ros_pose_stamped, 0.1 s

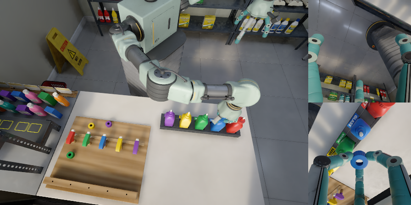R 609 -137 217, 1 4 -100, 73 -68 -2, 29, tips 0 -23 146, 19 11 146, -20 11 146. L 452 201 415, 0 0 -100, 0 -100 0, 142, tips 0 82 147, 71 -41 147, -71 -41 147. Base. Camera 581 -548 879, -34 34 -88, 72 69 -1
right_pose: {position: {x: 0.6090, y: -0.1373, z: 0.2174}, orientation: {x: -0.917, y: -0.398, z: -0.012, w: 0.018}}
right_gripper: {position: 0.0292}
right_thumb: {thumb_x: 0.0000, thumb_y: -0.0229, thumb_z: 0.1458}
right_index: {index_x: 0.0191, index_y: 0.0108, index_z: 0.1459}
right_middle: {middle_x: -0.0200, middle_y: 0.0113, middle_z: 0.1457}
left_pose: {position: {x: 0.4521, y: 0.2010, z: 0.4150}, orientation: {x: -1.000, y: 0.000, z: 0.001, w: 0.001}}
left_gripper: {position: 0.1421}
left_thumb: {thumb_x: 0.0000, thumb_y: 0.0820, thumb_z: 0.1466}
left_index: {index_x: 0.0711, index_y: -0.0410, index_z: 0.1465}
left_middle: {middle_x: -0.0711, middle_y: -0.0410, middle_z: 0.1465}
base: {forward: 0.0000, left: 0.0000, turn_left: 0.000}

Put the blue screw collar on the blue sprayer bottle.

right_pose: {position: {x: 0.6211, y: -0.1050, z: 0.2212}, orientation: {x: -0.893, y: -0.449, z: -0.015, w: 0.020}}
right_gripper: {position: 0.0142}
right_thumb: {thumb_x: 0.0000, thumb_y: -0.0129, thumb_z: 0.1418}
right_index: {index_x: 0.0071, index_y: 0.0028, index_z: 0.1400}
right_middle: {middle_x: -0.0090, middle_y: 0.0033, middle_z: 0.1408}
left_pose: {position: {x: 0.4519, y: 0.2017, z: 0.4151}, orientation: {x: -1.000, y: 0.000, z: 0.001, w: 0.000}}
